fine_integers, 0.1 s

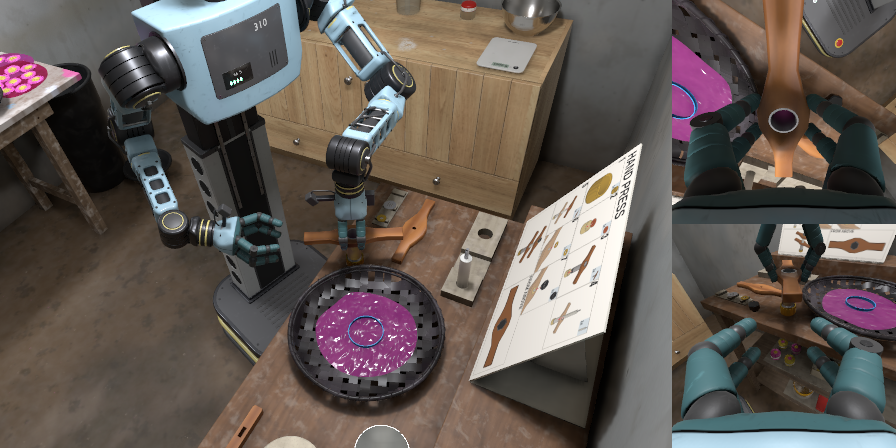R 306 -146 881, 66 71 -24, 73 -68 0, 55, tips 19 -36 131, 19 35 131, -19 35 131, -19 -36 131. L 433 -24 902, -1 -1 -100, -74 68 0, 43, tips 19 29 130, 19 -30 131, -19 -31 131, -19 30 131. Base. Camera 1025 -522 1745, -55 42 -72, 67 74 -8
30588,-14648,88145,-19701,-8595,-15427,5516,1858,-3608,13083,1857,3528,13061,-1857,3528,13061,-1857,-3601,13061,43328,-2441,90205,12582,-28577,112,4318,1883,2911,13018,1857,-3027,13070,-1857,-3123,13059,-1857,3047,13060,0,0,0

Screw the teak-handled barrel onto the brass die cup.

30555,-14647,88141,-19695,-8606,-15448,5557,1858,-3615,13073,1857,3566,13064,-1857,3567,13064,-1857,-3638,13063,42433,-2669,90260,21013,-23131,201,2848,1884,1079,12546,2057,73,11969,-1657,75,11862,-1657,-63,11957,14,-3,2
